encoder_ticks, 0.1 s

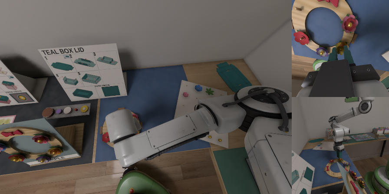R joints 2 73 -119 135 58 -83 79, 498 304 69, 0 0 -100, 87 -49 0, 24. Torso joints 480. Base. Head 29 66. Camera 495 224 576, 36 20 -91, 48 -88 0
2072,2879,695,3583,2703,1101,2943,24,480,0,0,2048,2372,2797

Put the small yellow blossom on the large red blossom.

1969,2852,738,3537,2719,1080,2981,23,479,0,0,2048,2372,2797
